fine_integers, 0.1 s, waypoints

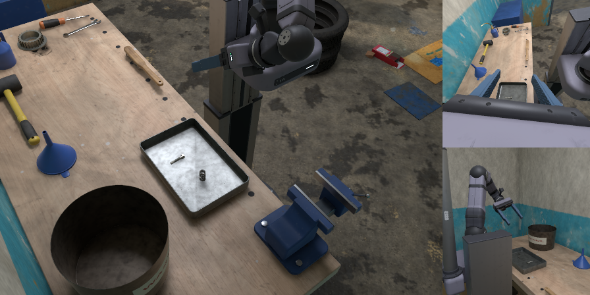R 147 -281 328, -77 -18 -61, 1 96 -29, 88. Camera 797 -747 956, -51 40 -76, 59 81 3
14721,-28106,32826,-1615,-22440,3285,8800

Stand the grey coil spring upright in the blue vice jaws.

14812,-28053,31713,-2789,-22540,2586,5168
